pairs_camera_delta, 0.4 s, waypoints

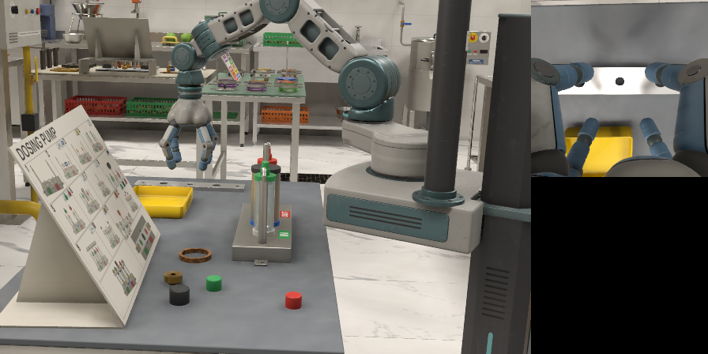R -192 -42 1795, -3 97 24, 66 19 -72, 87, tips 0 -53 157, 53 0 157, 0 53 157, -53 0 157. Base. Camera 463, 3 -97 -24

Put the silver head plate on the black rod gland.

position x=+0 y=+53 z=+15 grip=+1 thumb thumb_x=+0 thumb_y=+0 thumb_z=+0 middle middle_x=+0 middle_y=+0 middle_z=+0 ring ring_x=+0 ring_y=+0 ring_z=+0 | base forward=+0 left=+0 turn_left=+0.0
